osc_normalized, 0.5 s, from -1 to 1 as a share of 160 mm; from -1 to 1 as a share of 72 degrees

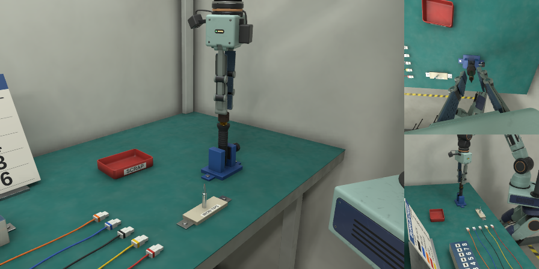R 407 216 168, 1 0 -100, 76 -65 1, 32. Camera -281 518 361, 88 -32 -34, -34 -94 1

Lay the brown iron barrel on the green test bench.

[-0.001, -0.002, 0.011, 0.000, 0.000, 0.000, 0.54]
